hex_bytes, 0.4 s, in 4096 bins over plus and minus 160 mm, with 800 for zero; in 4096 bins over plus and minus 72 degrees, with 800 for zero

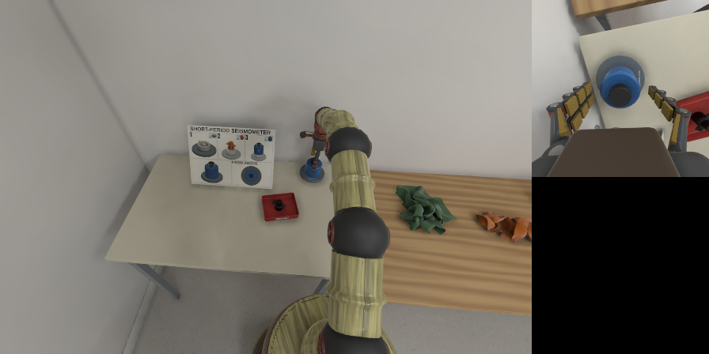R 249 851 814, 0 100 0, -21 0 -98, 110. Base. Camera 943, 0 76 64, 100 0 0

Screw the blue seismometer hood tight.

8037FF4C480080080029C800800800
